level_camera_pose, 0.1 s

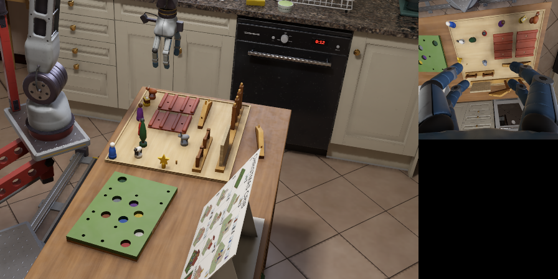R -92 924 1752, -1 100 1, 28 0 96, 84, tips 18 -53 147, 18 47 147, -18 47 147, -18 -47 147. Base. Camera 1253, 3 58 81, 100 -5 0
R477731688499600501528500596084t500500500i500500500m500500500r500500500 B500500500

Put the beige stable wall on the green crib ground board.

R491734681500600500564500577067t500509500i500489500m500489500r500511500
